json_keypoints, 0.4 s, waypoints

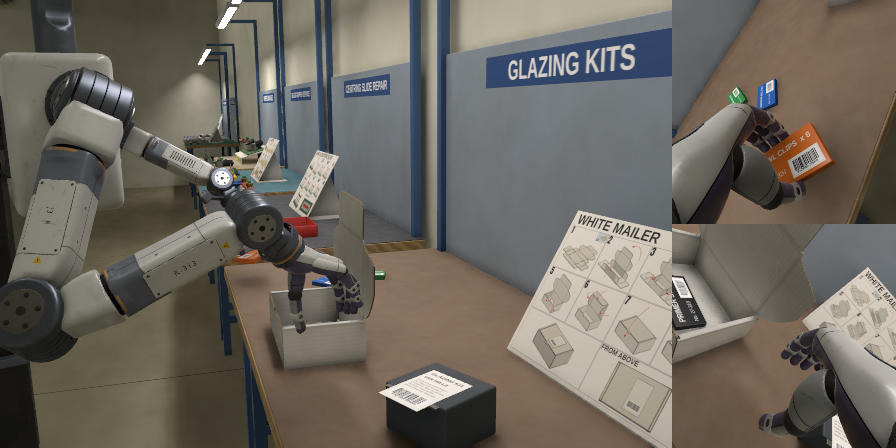R 363 -401 143, 14 2 -99, 97 18 14, 73, tips 15 3 124, 21 91 125, 4 91 125, -13 91 122, -28 93 108. L 541 330 78, 0 0 -100, -61 79 0, 50, tips 15 -13 125, 21 -78 125, 4 -79 126, -12 -79 122, -27 -75 109. Base. Camera -102 -1285 480, 48 86 -18, 87 -49 -3
{"right": {"points": [346.5, -403.3, 261.7, 317.6, -409.0, 136.5, 407.9, -392.1, 149.3], "thumb": [14.9, 3.1, 124.4], "index": [20.8, 90.8, 125.1], "middle": [3.9, 90.9, 125.0], "ring": [-12.8, 91.3, 121.5], "little": [-27.7, 92.9, 107.9]}, "left": {"points": [540.3, 330.1, 198.5, 518.9, 357.6, 78.4, 562.2, 302.0, 78.6], "thumb": [15.3, -13.1, 124.5], "index": [20.8, -78.4, 125.3], "middle": [3.6, -78.7, 125.7], "ring": [-12.3, -78.9, 121.8], "little": [-27.4, -74.5, 109.3]}, "base": [0.0, 0.0, 0.000]}

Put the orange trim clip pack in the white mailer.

{"right": {"points": [346.4, -403.3, 261.4, 317.4, -409.1, 136.1, 408.1, -392.2, 149.0], "thumb": [14.9, 2.9, 124.3], "index": [20.8, 90.6, 125.0], "middle": [3.9, 90.8, 125.0], "ring": [-12.8, 91.2, 121.5], "little": [-27.7, 93.0, 108.0]}, "left": {"points": [508.5, 186.8, 226.0, 491.0, 203.7, 105.3, 530.2, 164.4, 106.9], "thumb": [15.5, -31.6, 121.7], "index": [20.2, -67.7, 124.4], "middle": [3.8, -72.9, 124.6], "ring": [-12.0, -76.8, 121.6], "little": [-27.4, -74.4, 109.3]}, "base": [0.0, -0.1, 0.000]}
